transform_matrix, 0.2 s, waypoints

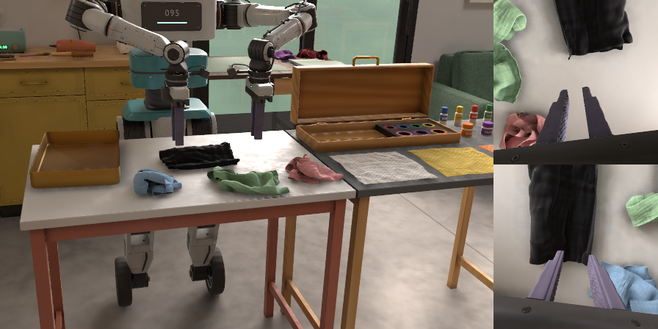R 497 -41 94, -1 0 -100, 100 2 -1, 40. L 506 203 99, -3 0 -100, -100 -1 3, 23. Base. Camera 2111 -300 618, -90 27 -35, 27 96 3
right matrix: -0.018 1.000 -0.008 0.497 1.000 0.018 0.002 -0.041 0.003 -0.008 -1.000 0.094; gripper: 0.040
left matrix: 0.011 -0.999 -0.033 0.506 -1.000 -0.011 -0.001 0.203 0.000 0.033 -0.999 0.099; gripper: 0.023
base: 0.000 0.000 0.000

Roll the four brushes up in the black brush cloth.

right matrix: -0.018 1.000 0.004 0.484 1.000 0.018 0.005 -0.032 0.005 0.004 -1.000 0.098; gripper: 0.044
left matrix: 0.011 -1.000 -0.021 0.500 -1.000 -0.011 0.002 0.232 -0.003 0.021 -1.000 0.112
